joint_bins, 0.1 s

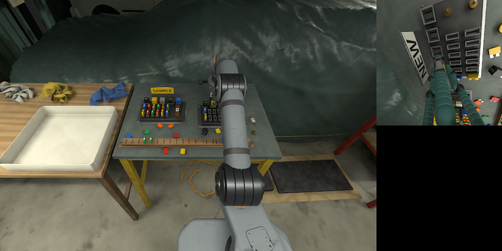R joints -14 14 62 47 -24 64 46, 796 8 78, 28 -9 -96, -84 -50 -19, 33. Torso joints 784. Base. Head 0 49. Camera 18 169 756, 66 0 -75, 0 -100 0

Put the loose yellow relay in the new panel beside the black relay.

128 128 128 129 128 128 128 85 128 128 128 128 128 128
